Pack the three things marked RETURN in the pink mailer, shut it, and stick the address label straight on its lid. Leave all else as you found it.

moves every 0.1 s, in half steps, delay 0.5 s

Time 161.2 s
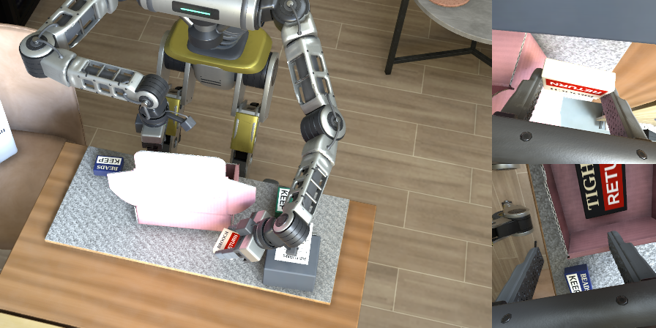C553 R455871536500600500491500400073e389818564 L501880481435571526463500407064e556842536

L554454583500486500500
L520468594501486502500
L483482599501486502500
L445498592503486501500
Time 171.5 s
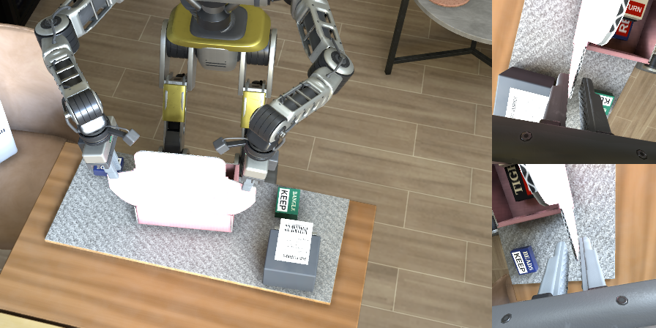C553 R435852503518598499491500400014e398810570 L508852497483598502508500600014e555817555

R500500500500502500497 L501500502500498500497
R499500503500510500500 L502500504500490500500
R501500506500518500500 L501500506500482500500
R500500511500528500500e482498508 L500500511500472500504
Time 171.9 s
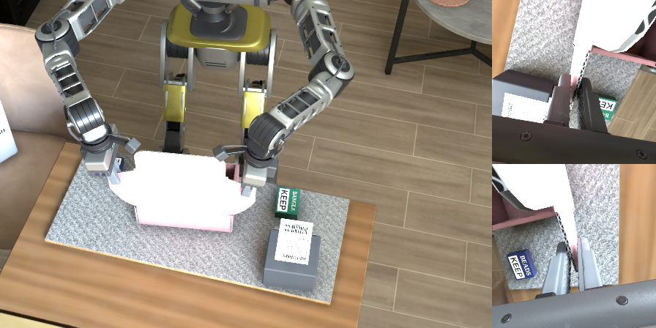C553 R435855504518598499491501400003e398812570 L508855497483598502508500600003e556819555

R501500513500536500500e478496510 L499500513500464500500
R503500516500542500504e475498513 L498500516500458500500
R505500517500548500500 L497500519502452499500
R507498516503554501500 L496500519502448499500
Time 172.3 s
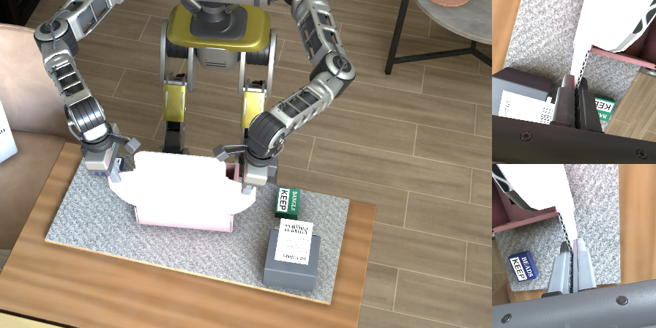C553 R435855504518598498484501401002e397813570 L508855498483598500501500600002e557820555

R510498517503556501500 L494500520502444499500e513504505
R510500517503558501500 L491500519502442499500e511502506
R514500518502560499500 L488500518502440499500
R515500515503560501500 L486502517502440499500
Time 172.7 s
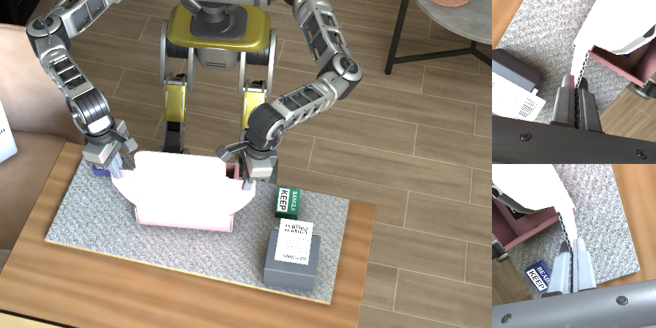C553 R436855508516598492455500411002e391812573 L508855501483598494470500595002e562822557

R516498512503560501500 L485500515500440500500
R517498510502558499500 L484500514500444500500
R519500509500556500500 L483500512500446500500
R518502512496552500500 L482504514495450502500
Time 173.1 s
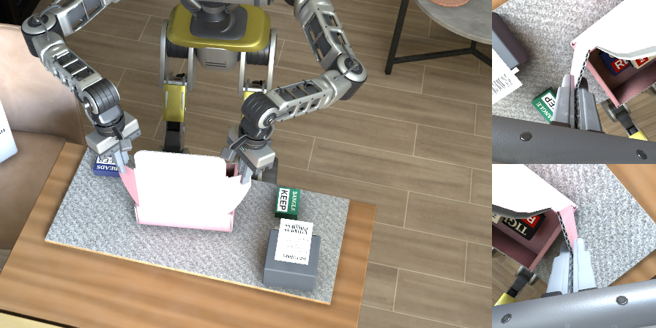C553 R439855511511598486421500438002e389812575 L506855506487598488433500574002e564824558

R518504516488546499500e498496501 L484506518488454503500
R517508519484538498500e490498507 L486510522482460504500e501512502
R514510522478532499500 L489512525476468506500
R511514526473522499500 L494518527472480506500
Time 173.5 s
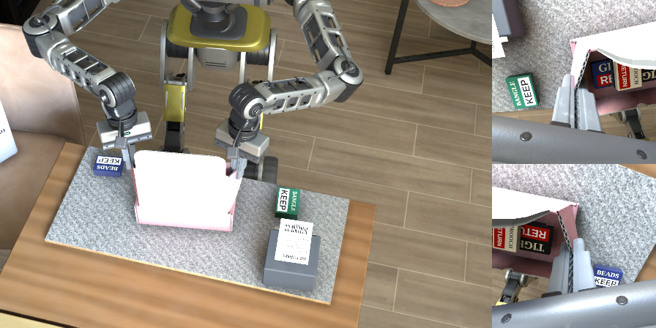C553 R444855514503598482402500482002e391812574 L502855509494598483406501534002e561825557

R508518527471514500500 L497520528469488505500
R505522526470506500500 L499524527469494505500
R503524527470502500500 L501526526469498503500
R502524525470500502500 L502528525469500503500
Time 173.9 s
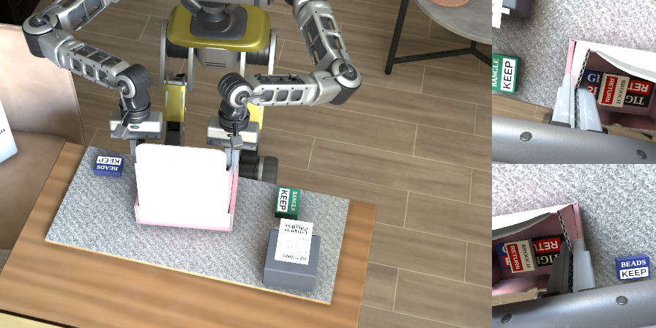C553 R447857517497595468400500507002e389812575 L499856513498595469400501509002e563828558

R503524523472500501500 L503528523470500502500
R504524518475500502500 L503526521473500503500
R502522514477500502500e500520504 L501526517477500502500
R501518513483500501500e497512503 L501522513481502502500
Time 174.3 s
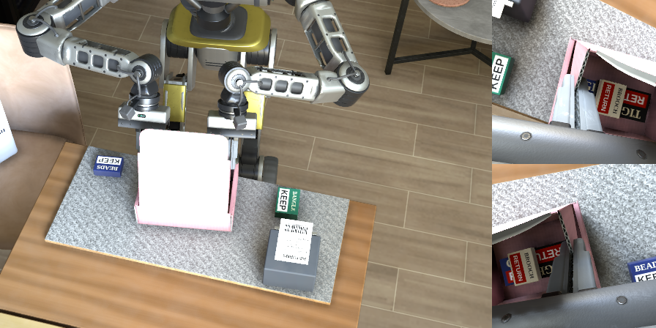C553 R448861523494583445401502514002e383816579 L499861519497584445400499503002e569834562

R501514508487500501500 L500518509487502501500
L501510506495500502500
R501502502 L499506503
hold
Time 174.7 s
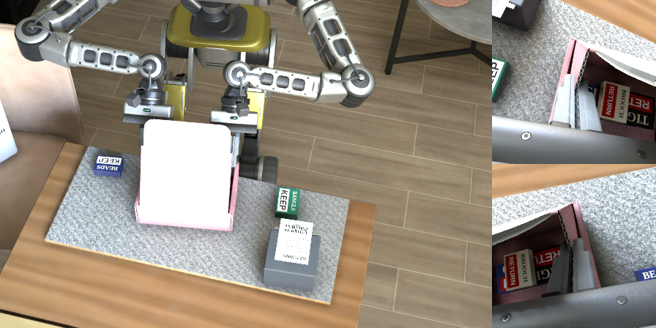C553 R448866527493569428401504513002e382822581 L499866523496569428400498504002e573840566

hold
R500500500502500499518
hold
hold
